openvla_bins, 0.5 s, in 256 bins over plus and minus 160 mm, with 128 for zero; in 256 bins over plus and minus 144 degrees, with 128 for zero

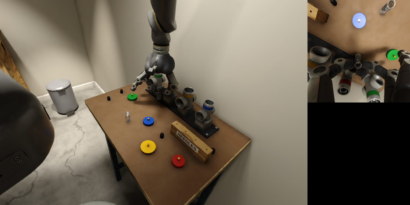R 22 -48 666, -3 79 61, -91 -27 31, 13, tips 0 -21 157, 30 110 168, 0 16 160, -30 110 168. Camera 458, 3 -79 -61

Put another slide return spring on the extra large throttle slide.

196 93 76 128 121 123 0 128 128 128 128 119 133 128 128 128 128 119 133
